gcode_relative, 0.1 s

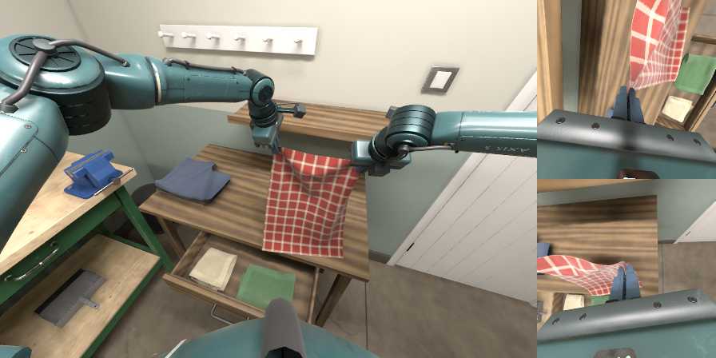R 549 -220 1120, 57 -4 -82, -7 -100 0, 2. L 630 10 1124, 34 -21 -92, -89 25 -39, 2. Base. Head 3 40. Camera 114 4 1439, 76 4 -64, 5 -100 0

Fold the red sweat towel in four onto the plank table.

T1 G91 G1 X6.0 Y-1.2 Z-4.0 A0.0 B-0.3 C0.8 S0.0
T2 G91 G1 X6.1 Y-0.9 Z-3.5 A-0.3 B-0.9 C0.0 S0.2
